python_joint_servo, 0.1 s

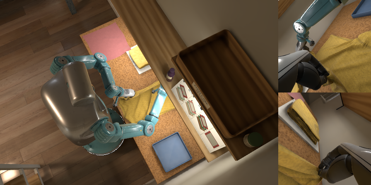R joints 49 21 -47 71 51 -35 -34, 645 -100 71, 44 3 -90, 52 80 29, 0, tips 15 42 123, 21 56 125, 4 53 124. L joints 54 4 -85 120 14 -106 70, 326 -70 119, 3 7 -100, -92 39 0, 0, tips 7 -50 120, 18 -52 125, 3 -55 126. Torso joints 334. Base. Camera 108 -497 1698, 17 25 -95, 81 -59 -1
right.servo_j([0.850, 0.366, -0.816, 1.233, 0.892, -0.615, -0.591])
right.gripper.move(0.000)
right.move_thumb(0.015, 0.042, 0.123)
right.move_index(0.021, 0.056, 0.125)
right.move_middle(0.004, 0.053, 0.124)
left.servo_j([0.945, 0.072, -1.477, 2.094, 0.243, -1.848, 1.219])
left.gripper.move(0.000)
left.move_thumb(0.007, -0.050, 0.120)
left.move_index(0.018, -0.052, 0.125)
left.move_middle(0.003, -0.055, 0.126)
torso.move(0.334)
base.move(0.000, 0.000, 0.000)

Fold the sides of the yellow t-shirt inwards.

right.servo_j([0.826, 0.400, -0.812, 1.229, 0.972, -0.568, -0.658])
right.move_thumb(0.016, 0.050, 0.120)
right.move_index(0.020, 0.048, 0.122)
right.move_middle(0.004, 0.052, 0.124)
left.servo_j([0.929, -0.014, -1.516, 1.978, 0.208, -1.813, 1.217])
left.move_thumb(0.018, -0.067, 0.112)
left.move_index(0.020, -0.036, 0.117)
left.move_middle(0.005, -0.045, 0.121)
